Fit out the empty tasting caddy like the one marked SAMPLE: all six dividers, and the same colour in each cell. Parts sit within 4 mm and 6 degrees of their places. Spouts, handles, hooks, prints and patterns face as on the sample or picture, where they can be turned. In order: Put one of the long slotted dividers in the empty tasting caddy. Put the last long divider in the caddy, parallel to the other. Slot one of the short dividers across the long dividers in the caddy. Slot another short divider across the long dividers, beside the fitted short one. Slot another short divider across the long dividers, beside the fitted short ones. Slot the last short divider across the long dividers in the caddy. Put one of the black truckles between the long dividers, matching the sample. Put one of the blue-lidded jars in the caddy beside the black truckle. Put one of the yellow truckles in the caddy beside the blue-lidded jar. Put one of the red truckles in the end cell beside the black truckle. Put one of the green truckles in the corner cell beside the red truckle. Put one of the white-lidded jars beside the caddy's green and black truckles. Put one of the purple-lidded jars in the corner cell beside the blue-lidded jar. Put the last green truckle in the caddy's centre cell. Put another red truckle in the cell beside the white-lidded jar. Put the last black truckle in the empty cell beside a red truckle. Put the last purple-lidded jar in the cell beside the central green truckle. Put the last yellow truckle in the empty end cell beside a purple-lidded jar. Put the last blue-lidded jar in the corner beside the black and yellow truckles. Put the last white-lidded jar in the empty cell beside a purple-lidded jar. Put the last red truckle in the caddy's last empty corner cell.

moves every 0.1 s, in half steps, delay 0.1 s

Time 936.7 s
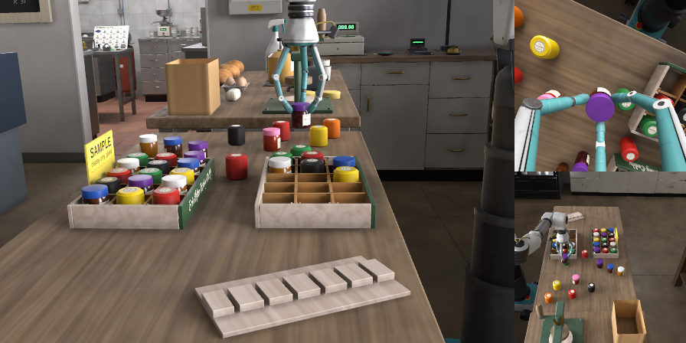C515 R527550581499600501482501402039t500474698i522513699m478513699e576468659

R576504340499454498500
R575506349498456501500
R568508362498460501500
R553508392498468501500
R538506422500478500500
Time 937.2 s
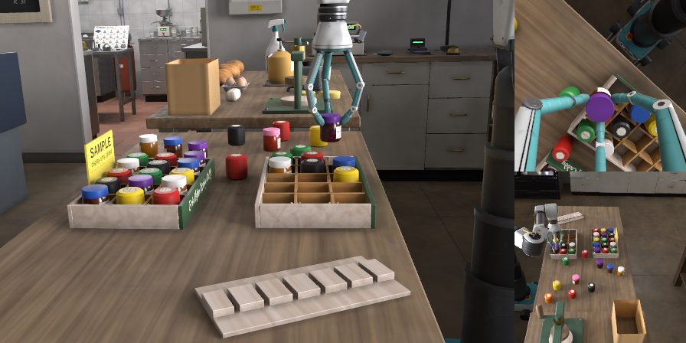C515 R541552552499600500512501401039t500474698i522513699m478513699e560473642

R523502455
R511500477500494500500
hold
R503498497t500518495m527485490
hold
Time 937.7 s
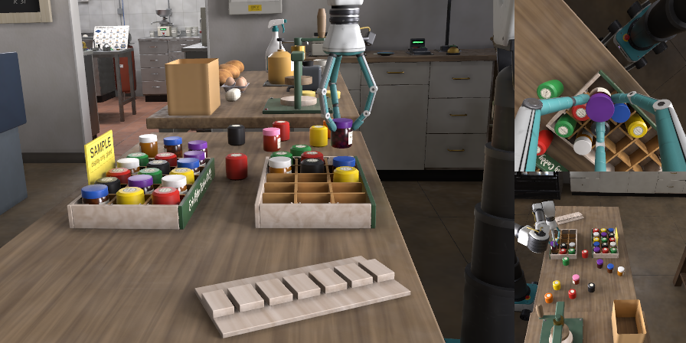C515 R544552544499600500520501402039t500474698i522513699m478513699e555475634

hold
R501516497499500498500t500515496i479489493m523487492
R501536497t500513497i481491494m521489493
R501564497t500511498i483492495m519490494
R503580497t500510498i485492496m517490495
R503576497t500509498i486493496m516491495
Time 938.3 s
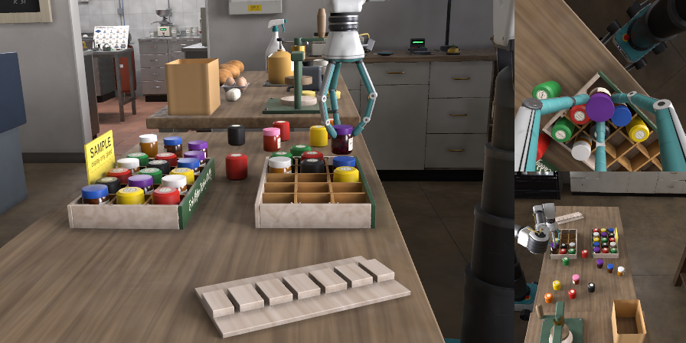C515 R544557544500600500520500402039t500474699i522513699m478513699e556478634

R503560497t500507498i489495497m512494496
R501536497t500502499i496498499m504498499
R501518497t500499500i500501500m499500500
R501508497t500499500i501501500m499501500
Rt500498500i501501500m499501500
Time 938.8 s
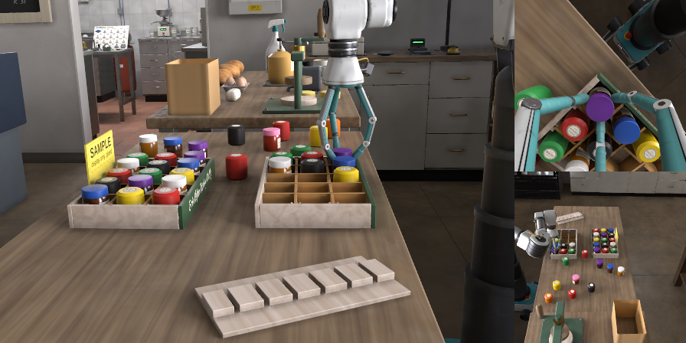C515 R544569544500600500520500402041t500472699i523513699m477514700e558484634

Rt500498500i502501500m499501500
Rt500497500i503502500m498502500
Rt500498500m498501500
Rt500499500
R503496497t500501500
R503484497i502501500
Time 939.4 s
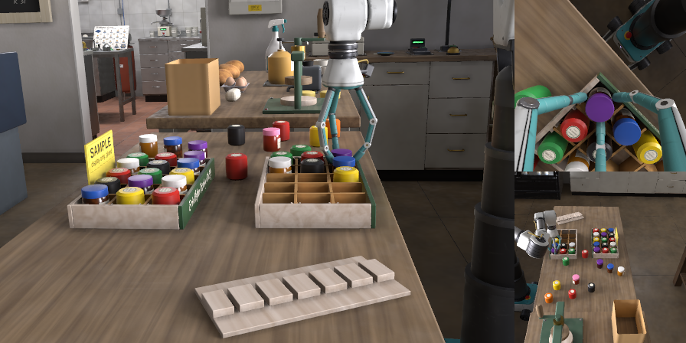C515 R544569544500600500520500402048t500469699i526515699m474516700e558485633

R500466500
R492442509t500499500m498501500
R478426524t500497501i502501500m497502500e502444531
R452436554500502500500t500493501i505503501m494503500
R431460584500504500500
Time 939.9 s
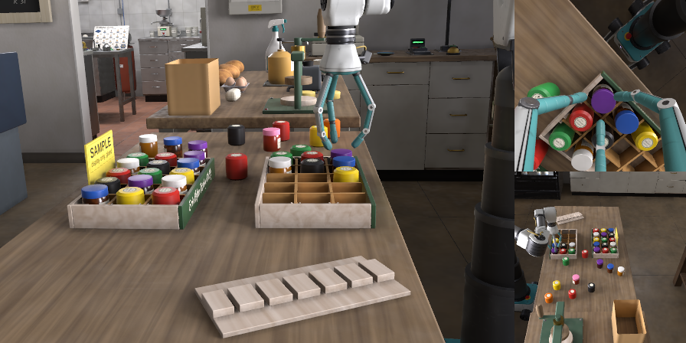C515 R543561546500600500520500402052t500468699i528516699m472517700e557480635

R415490601i503502500
R414510604500504500500
R431518584500504500500
R450518559
R473512532
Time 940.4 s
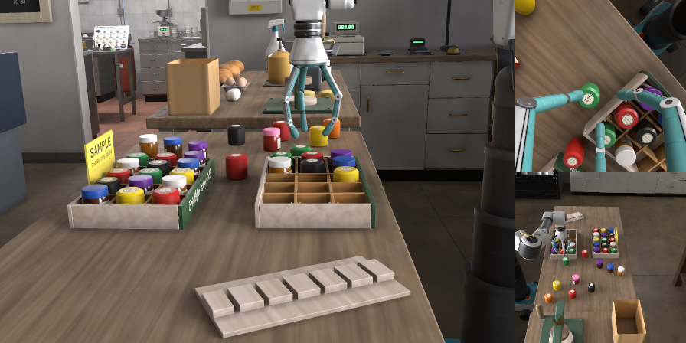C515 R527560564501600499517499401061t500463700i532519699m468519700e564474647

hold
hold
hold
hold
R499516498
R497534499
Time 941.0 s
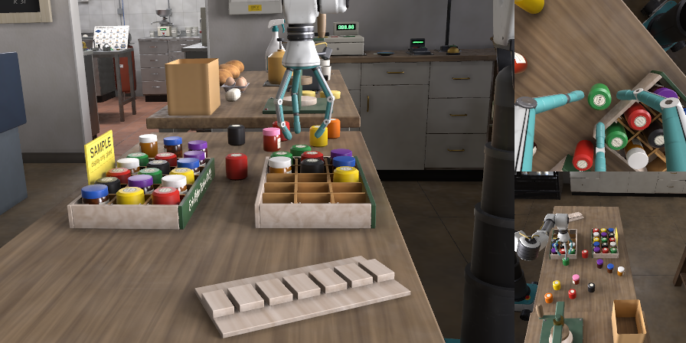C515 R525561568500600500517500401061t500463700i532519699m468519700e566474648

R499552498
R499556498t500503500i498498500m503498500
R501544497501500502500t500505500i496497500m504497500
R501526497t500505500m505497500
R501510497t500506500i496498500m505497500
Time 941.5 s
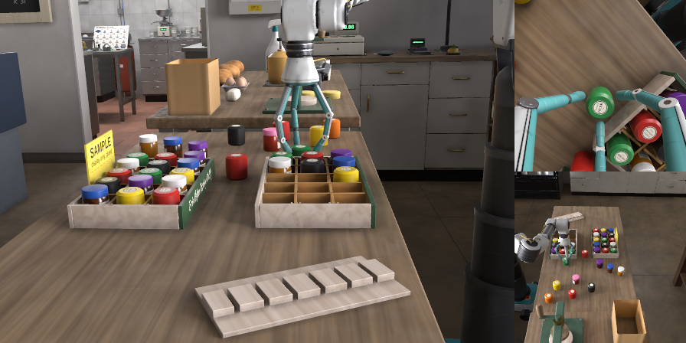C515 R524570568500600500516500401055t500466700i530517700m471517700e566479647

Rt500506500i496498500m505497500
Rt500506500i496498500m505497500
Rt500501500i496498500m505497500
Rt500502499i499499499m502499499
Rt500509497i489494497m511493496
R502496499t500518495i480489494m520488493
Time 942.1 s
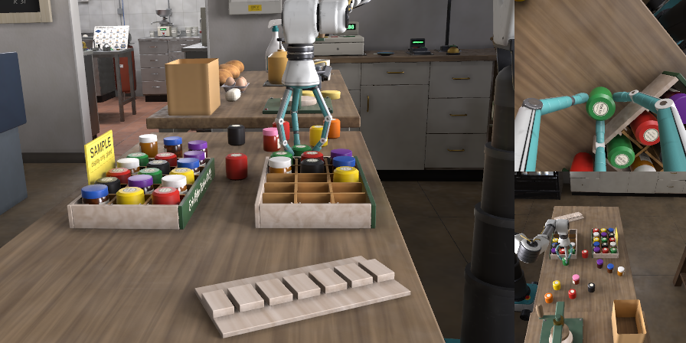C515 R524571567500600500516500401044t500472700i526515699m476514700e566480647

R502482499t500523493i473485491m527484490
R501464497t500521494
R502428487500494500500i474484490e490458503
R501400472502486499500i474484491
R503392438502466499500
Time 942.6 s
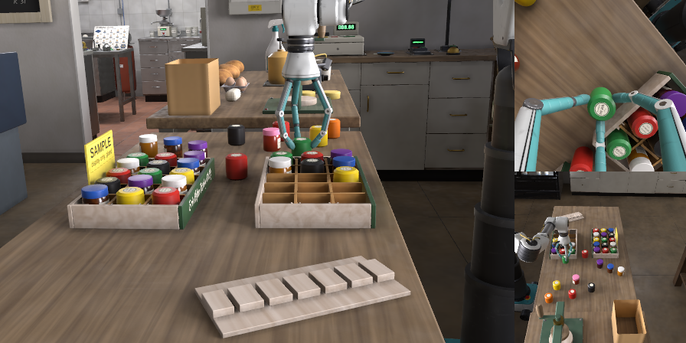C515 R524565567500600500518500402040t500475698i524514699m477513699e566477647

R507406401502444499500
R508436365500422500500
R510464343502410499500
R510488331500402500500e423490367
R512500330500402500500
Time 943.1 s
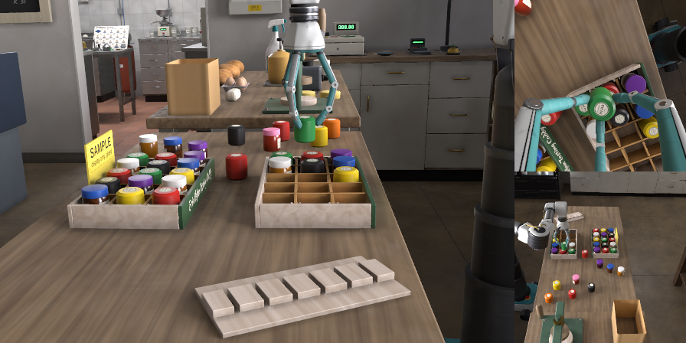C515 R525551545500600500558501419040t500475698i524514699m477513699e554469634

R511508341500408500500
R511510360500418500500
R509510392500436500500
R507508424498456501500
R505504458498474501500
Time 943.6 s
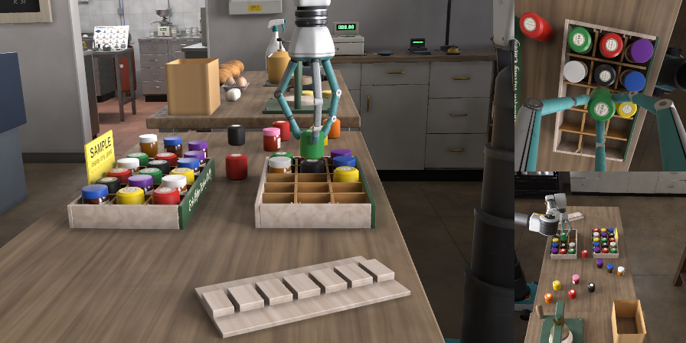C515 R527553517500600501593500463040t500475698i524514699m477513699e543469608

hold
R502498493
hold
hold
R501516496501502502500t500517496i477485492m524487492
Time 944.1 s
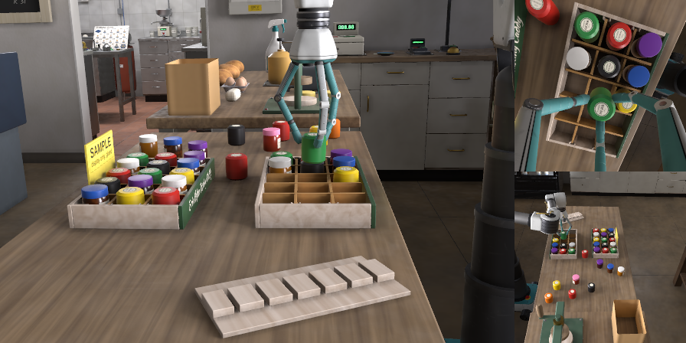C515 R527553514500600500596500471040t500475698i524514699m477513699e542469604

R499536496t500514496i480487493m521489493
R499564496t500512497i483489494m518490494
R499580496499500503500t500511498i484490495m516491495
R501576496t500510498i485491495m515491495
R503560497t500508499i489494497m511494497
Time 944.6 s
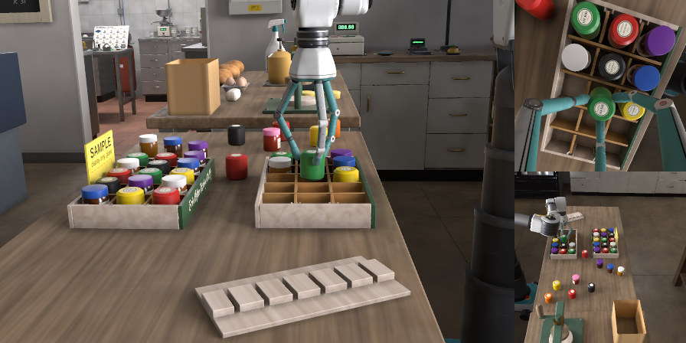C515 R526563513499600500595501470040t500474699i524514699m478513699e542474603

R503536497t500503499i496498499m504498499
Rt500500499i500501500m500501500
Rt500499499i501501500m499501500
R501502497t500499500i501501500m499501500
Rt500498500i501501500m498501500
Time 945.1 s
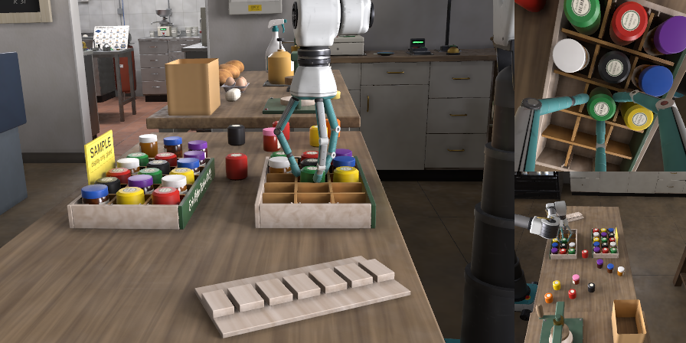C515 R526569513498600500595501470045t500472698i526515699m476515699e543479602

Rt500496500i503502500m495503500
Rt500495500i503502500m494503500
Rt500496501i502501500m493503501
R502500499502500499500m494503501
R502496499m495502501
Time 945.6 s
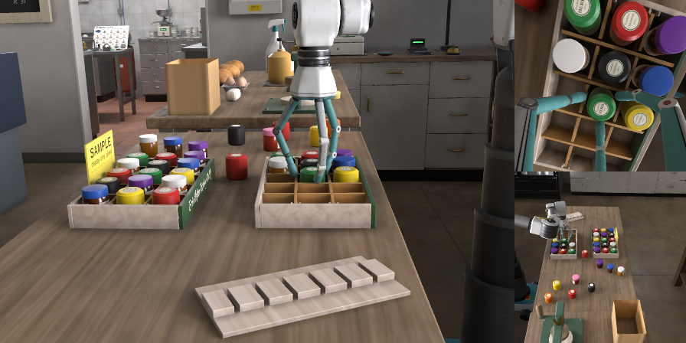C515 R526570513498600499595501470054t500467699i529517699m472517699e543479602

R501486497
R499470498500502500500
R492448507500512500500m501500500e496468512
R481432519500528500500t500496500i503502500m499501500
R459434541500554500500
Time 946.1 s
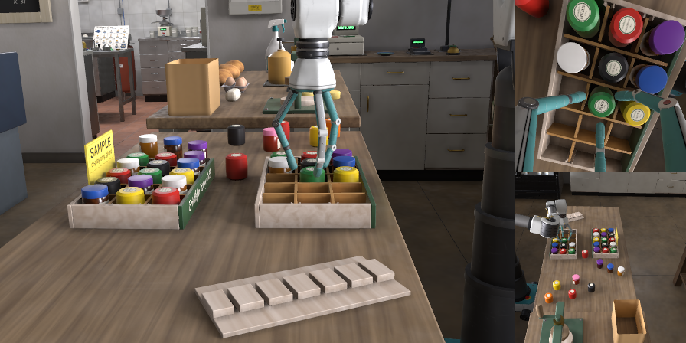C515 R526565514499600500594501467057t500466700i529517699m468518700e543477603

R438448560499580498500t500497500m499500500
R422468578499598498500
R416484584499606498500
R414496585499610498500
R412502586502610499500e516506543
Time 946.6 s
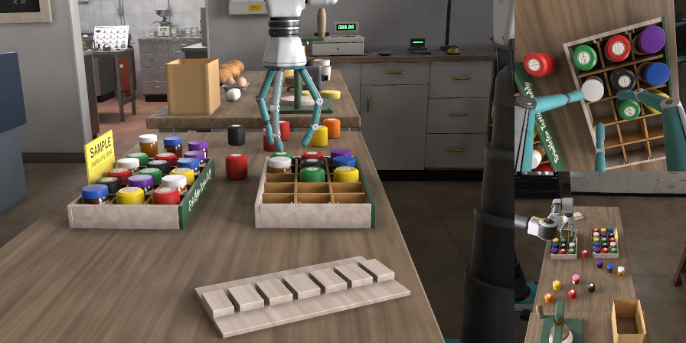C515 R512557527500600500561500421062t500463700i532519699m467519700e545473612

R412508586502612499500e514506535
R414512585502610499500e511506526
R419516581500604500500
R427516572500592500500
R445514556500572500500
